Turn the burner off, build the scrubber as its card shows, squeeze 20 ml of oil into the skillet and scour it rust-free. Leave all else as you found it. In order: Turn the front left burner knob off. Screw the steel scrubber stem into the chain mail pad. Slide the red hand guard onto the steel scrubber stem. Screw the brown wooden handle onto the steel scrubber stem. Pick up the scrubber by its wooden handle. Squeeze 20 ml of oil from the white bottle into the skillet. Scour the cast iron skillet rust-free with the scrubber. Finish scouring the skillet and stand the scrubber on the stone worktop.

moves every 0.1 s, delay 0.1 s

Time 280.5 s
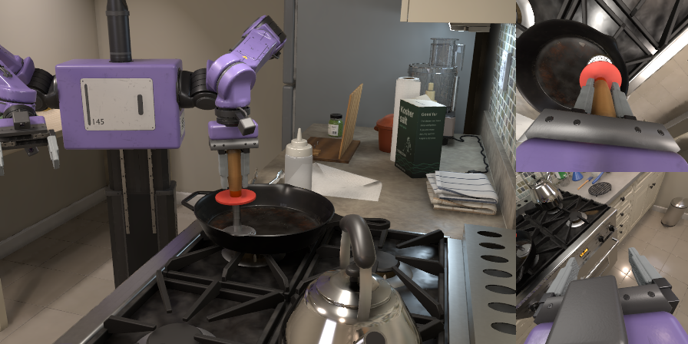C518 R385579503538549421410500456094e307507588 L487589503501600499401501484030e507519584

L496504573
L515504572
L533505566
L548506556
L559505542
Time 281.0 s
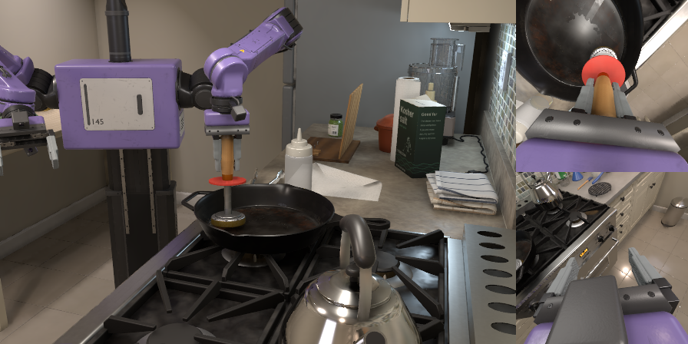C518 R385579503538548421410500456094e307507588 L486588531500600497401499484030e520516607

L567505525
L571505505
L572504487
L567504470
L556503456
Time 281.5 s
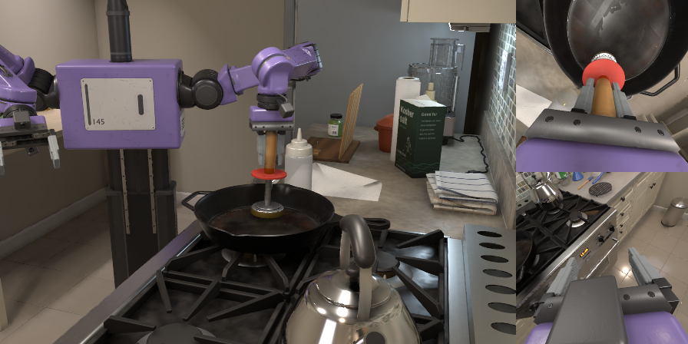C518 R385579503538549421410500456094e307507588 L512589540498600500401498485031e535537621

L543503442
L527503432
L509504426
L489505427
L470505432
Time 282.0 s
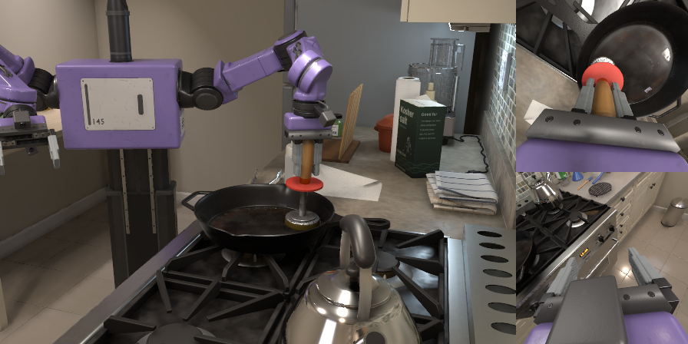C518 R385579503538548421410500456094e307507588 L528588518499600501401500484030e525528601

L454505441
L440505454
L432505470
L427504489
L427504508
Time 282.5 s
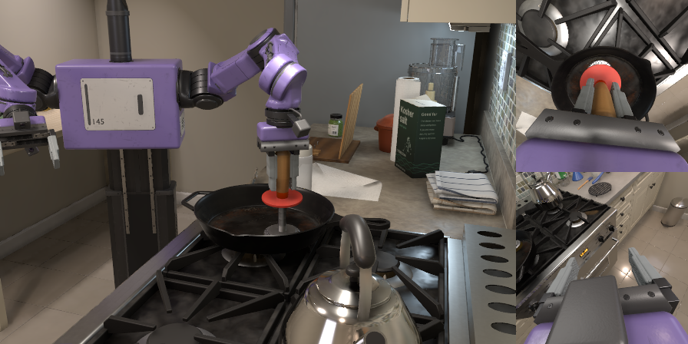C518 R385579503538549421410500456094e307507588 L511588496501600500401501484030e508527580

L432504527
L442503543
L454503557
L470503567
L488503572
